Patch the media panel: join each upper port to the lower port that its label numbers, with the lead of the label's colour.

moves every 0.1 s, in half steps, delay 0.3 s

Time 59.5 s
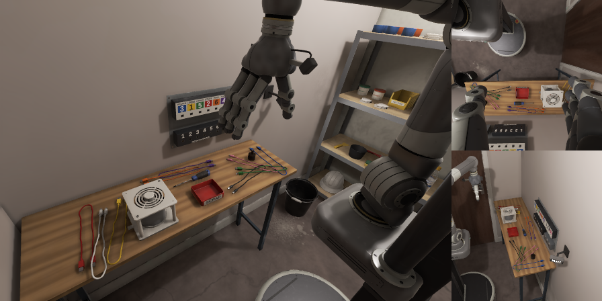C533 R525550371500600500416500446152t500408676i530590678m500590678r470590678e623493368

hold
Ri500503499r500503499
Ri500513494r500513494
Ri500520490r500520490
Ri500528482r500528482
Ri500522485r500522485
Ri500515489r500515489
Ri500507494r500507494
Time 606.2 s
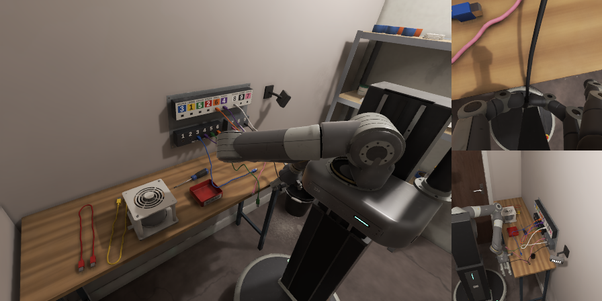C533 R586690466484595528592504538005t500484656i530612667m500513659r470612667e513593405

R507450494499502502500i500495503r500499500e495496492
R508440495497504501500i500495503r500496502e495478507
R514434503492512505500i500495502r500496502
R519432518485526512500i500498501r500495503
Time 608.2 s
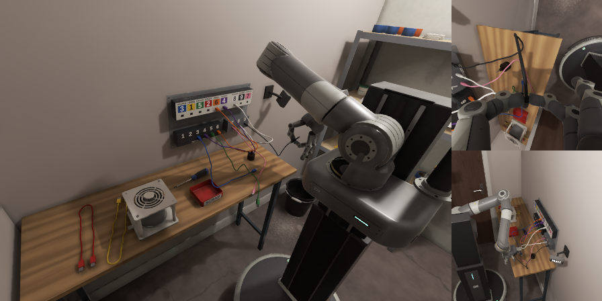C533 R596630490452587511556540427005t500484656i530595676m500513659r470595676e546529447

R461452537470542512500
R453460536469542510500
R447464534467540509500
R443466532467538509500
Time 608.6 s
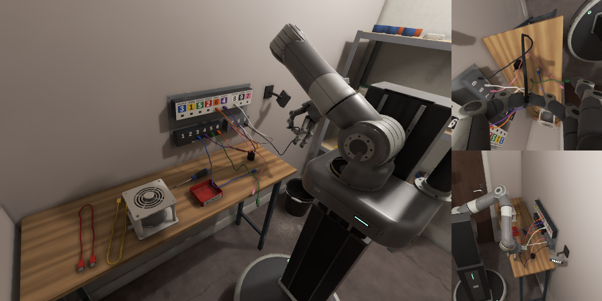C533 R591617498444583508525526407005t500484656i530595676m500513659r470595676e554517446

R443466532468538512500
R443466534468540516500
R443470532470540517500
R440474531470540517500e507486494
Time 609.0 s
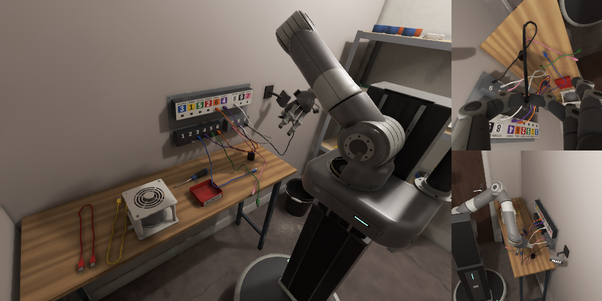C533 R580609506441580505493502400005t500484656i530595676m500513659r470595676e556509442

R435482527469540514500
R430492521468540512500
R429500519467540509500
R430504517467538509500
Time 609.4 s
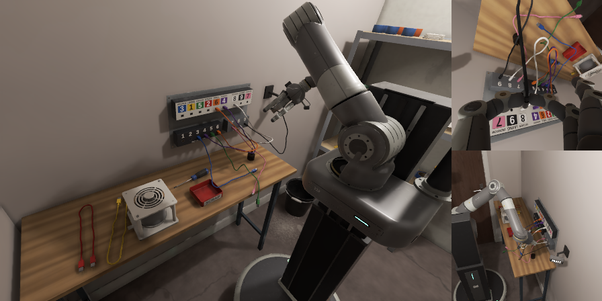C533 R566602513433574506464476410005t500484656i530595676m500513659r470595676e559504440

R431510519471534510500
R435518525477528511500
R448522530485518507500
R464522534t500517491m500470478
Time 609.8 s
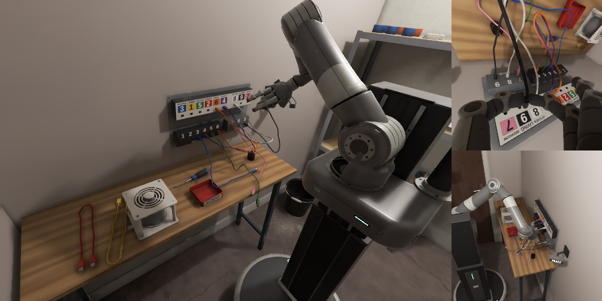C533 R551601518430571508443452434005t500484656i530595676m500513659r470595676e557503438

R480518525
hold
R500500500
hold
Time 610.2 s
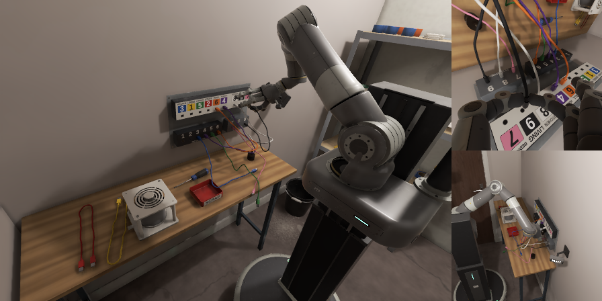C533 R539606525428568510437441449005t500484656i530595676m500513659r470595676e555507441

hold
Ri500513493r500512494
Ri500519489r500519489
Ri500519489r500519489
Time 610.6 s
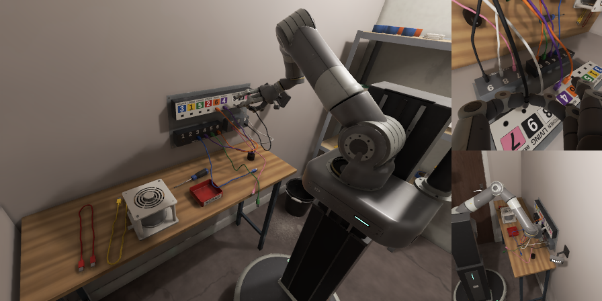C533 R538607526428568510438441449005t500484656i530595676m500513659r470595676e555508441

Ri500518487r500518487
Ri500514489r500515488
Ri500511491r500511491
Ri500506495
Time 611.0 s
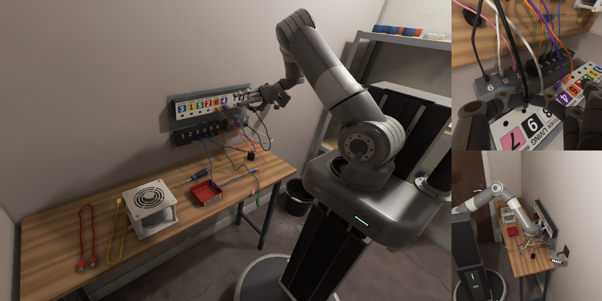C533 R538607526428568510438441449005t500484656i530611667m500513659r470611668e555508441

hold
hold
R491500514494494500500
R482500525488488498500
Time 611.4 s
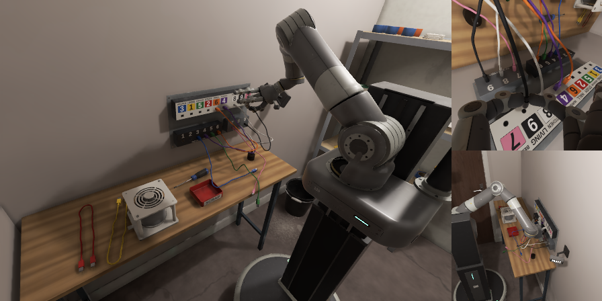C533 R538607526428568510438441448005t500484656i530626655m500513659r470626655e555508441

R483500530491490497500
R483500523494494498500
R486498516
R491500514
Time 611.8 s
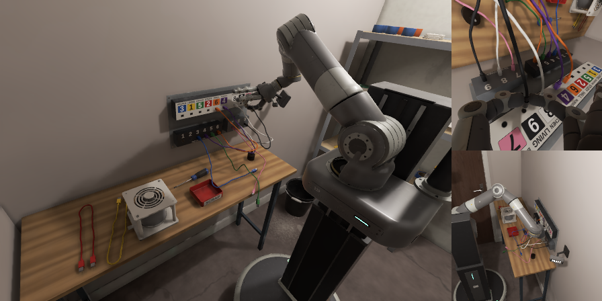C533 R535607529428569502440439448005t500484656i530626655m500513659r470626655e557511445

R491500514
R491498512
hold
R497500503
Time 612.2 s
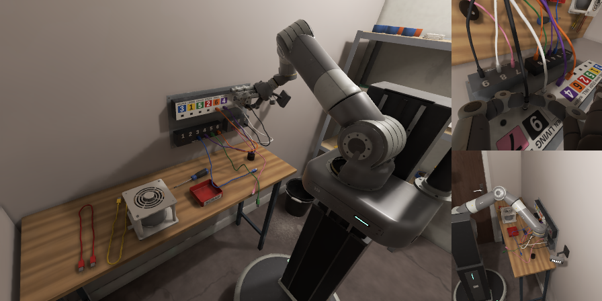C533 R533607533428570500440439448005t500484656i530626655m500513659r470626655e558515448

hold
hold
R493502506
R490504511
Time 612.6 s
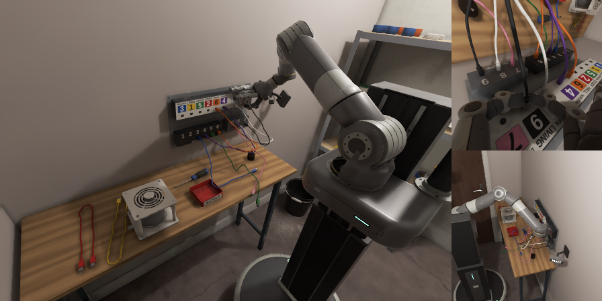C533 R532607534428570500440439448005t500484656i530626655m500513659r470626655e558516448

R487504512
R484502513
R486502514
hold
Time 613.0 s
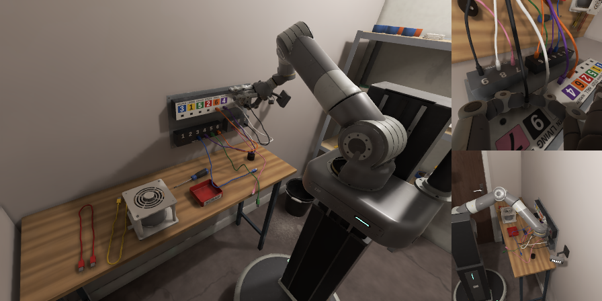C533 R531607535428570500440439448005t500484656i530626655m500513659r470626655e558517449

hold
R496500505t500509496m500483491
R499498502t500500499m500499500
R499500502t500499500m500501500
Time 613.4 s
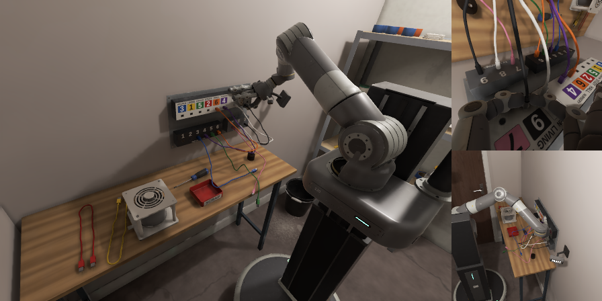C533 R531607535428570500440439448005t500485656i530626655m500513659r470626655e558517449

R499498502t500497500m500501500
R508490503t500497500m500502500
R516482502t500496500m500502499
R530474494t500497499m500502499e508486496
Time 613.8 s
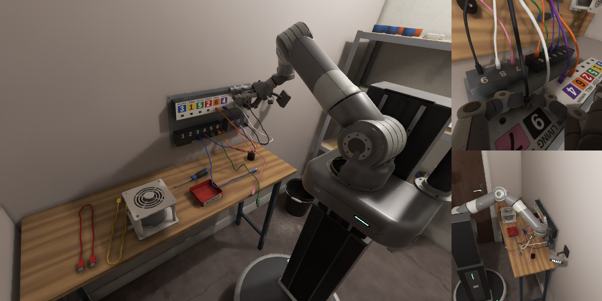C533 R531607535428570500440439448009t500483656i530626655m500515660r470626655e558517449

R538470484t500499500i500499501m500503500e508478490
R542468473t500499501r500499501e512468485
R543470469m500502501e513466483
R539472470i500499501e510470484
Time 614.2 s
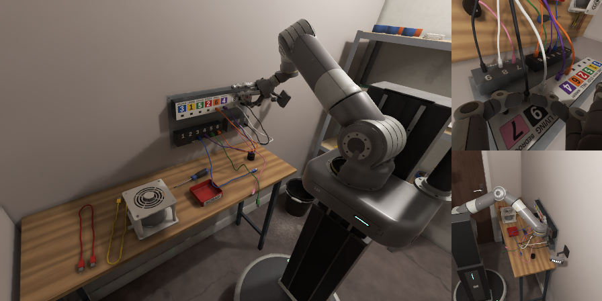C533 R536603535428570500440439448015t500479656i530626655m500517659r470626655e559515448

R531478475t500499501r500499501
R516488487m500501500
hold
R500502500
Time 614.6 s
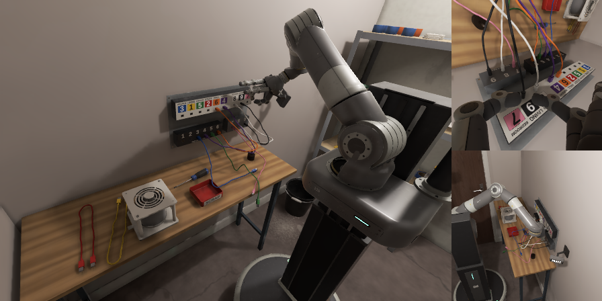C533 R544596528428570501440439448018t500478657i530625656m500519660r470625656e562508445

hold
hold
hold
B503500500
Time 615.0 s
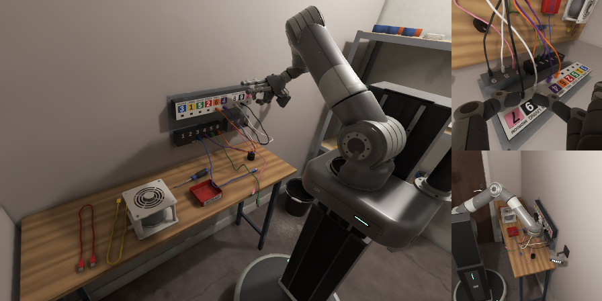C533 R546596527428570500440439448019t500478658i530625657m500520660r470625657e562506444

B511500501
B522500502
B533500503
B543500503
B551500504
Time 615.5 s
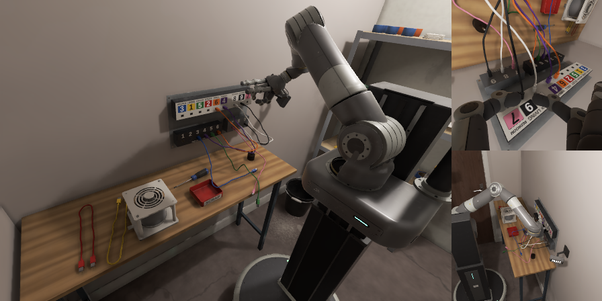C533 R545596527428570500440438448019t500478658i530625657m500520660r470625657e561506443

B558500505
B562500505
B564500505
B563501505
